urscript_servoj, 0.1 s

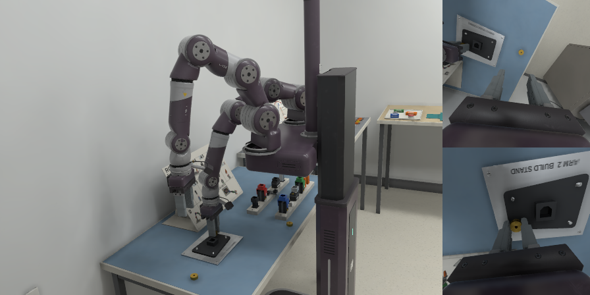R joints -58 71 29 58 0 22 55, 288 182 30, 0 0 -100, -5 100 0, 23. L joints 53 20 28 121 2 11 -43, 233 415 250, 0 -1 -100, -20 98 -1, 48. Torso joints 780. Base. Camera -429 1262 762, 50 -82 -29, -87 -49 -8
servoj([-1.0166, 1.2425, 0.5079, 1.0052, 0.0081, 0.3890, 0.9550]) # right
rq_move(192) # right
servoj([0.9184, 0.3533, 0.4860, 2.1046, 0.0278, 0.2003, -0.7439]) # left
rq_move(124) # left
set_torso([0.780])
set_base([0.000, 0.000, 0.0000])

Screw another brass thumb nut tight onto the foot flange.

servoj([-1.0161, 1.2470, 0.5056, 1.0015, 0.0006, 0.3971, 1.4589]) # right
rq_move(235) # right
servoj([0.9179, 0.3532, 0.4858, 2.1046, 0.0271, 0.2006, -0.7427]) # left
set_base([0.000, 0.000, 0.0001])
